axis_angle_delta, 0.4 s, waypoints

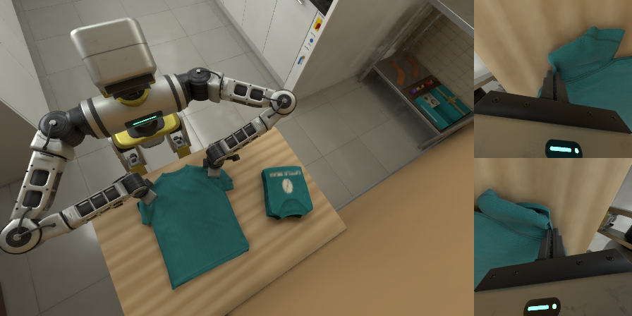R 239 -112 816, -10 0 -99, -91 -40 10, 3. L 264 174 815, -7 0 -100, 87 -49 -6, 3. Base. Camera 573 -14 1768, -30 30 -91, 48 87 12

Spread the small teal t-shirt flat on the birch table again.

right position: 0.0 0.1 0.5; rotation: 0.89 0.14 0.44 0.4; gripper: 0.5
left position: 0.1 -0.2 0.4; rotation: -0.58 -0.48 -0.66 0.4; gripper: 0.4
base: -0.1 0.0 0.0
